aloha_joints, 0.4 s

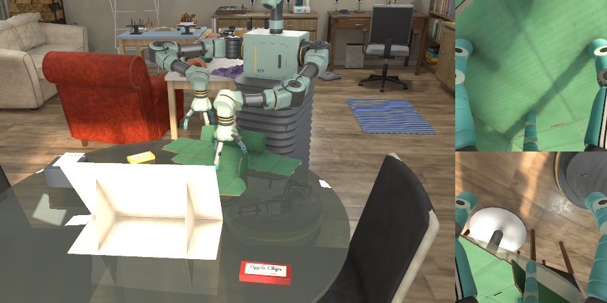R joints 93 53 -112 133 104 -89 0, 353 -233 24, 0 0 -100, -31 95 0, 141, tips 0 -79 146, 68 39 147, -68 39 146. L joints 75 4 -77 58 108 -111 -94, 592 9 14, 0 0 -100, 100 -3 0, 142, tips 0 82 146, 72 -42 146, -71 -42 146. Torso joints 263. Base. Camera 2006 712 762, -82 -40 -41, -44 90 -2
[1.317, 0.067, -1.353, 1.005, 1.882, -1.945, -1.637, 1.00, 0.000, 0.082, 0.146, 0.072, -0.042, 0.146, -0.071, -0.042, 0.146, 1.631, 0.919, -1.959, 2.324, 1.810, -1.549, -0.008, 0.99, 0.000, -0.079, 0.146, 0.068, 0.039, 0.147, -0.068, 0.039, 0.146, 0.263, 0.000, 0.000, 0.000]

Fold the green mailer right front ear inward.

[1.296, 0.059, -1.357, 0.982, 1.856, -1.925, -1.658, 0.95, 0.000, 0.082, 0.146, 0.068, -0.037, 0.148, -0.070, -0.035, 0.148, 1.641, 0.908, -1.929, 2.184, 1.879, -1.546, -0.174, 0.99, 0.000, -0.079, 0.146, 0.068, 0.039, 0.146, -0.068, 0.039, 0.146, 0.263, 0.000, 0.000, 0.000]
